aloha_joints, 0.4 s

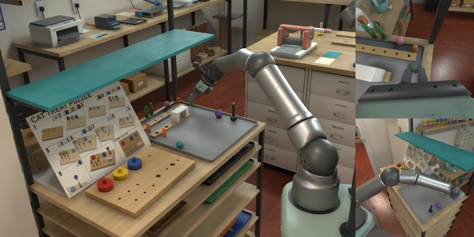R joints 52 52 -7 62 48 46 -73, 561 -571 55, 63 -11 -77, -17 -99 0, 15. Torso joints 437. Base. Camera 192 1165 832, 22 -87 -44, -97 -22 -5
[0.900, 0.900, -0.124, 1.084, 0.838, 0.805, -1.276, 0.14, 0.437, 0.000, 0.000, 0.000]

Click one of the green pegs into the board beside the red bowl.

[0.872, 0.819, -0.136, 1.136, 0.815, 0.819, -1.234, 0.00, 0.438, 0.000, 0.000, 0.000]
